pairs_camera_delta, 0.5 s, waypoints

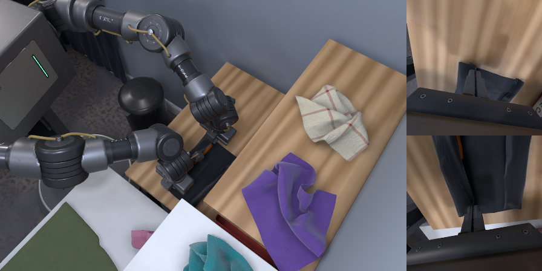R -93 155 1067, -9 39 92, 77 62 -18, 2. L 38 12 1137, -9 38 92, 77 62 -18, 2. Base. Camera 1842, -3 -47 -88

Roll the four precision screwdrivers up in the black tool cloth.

R: position x=+2 y=+2 z=+0 rotation rx=+1.1 ry=-0.7 rz=+0.6 grip=+1 | L: position x=+2 y=+2 z=-2 rotation rx=+0.7 ry=-0.9 rz=+0.5 grip=+1 | base forward=+0 left=+0 turn_left=+0.0
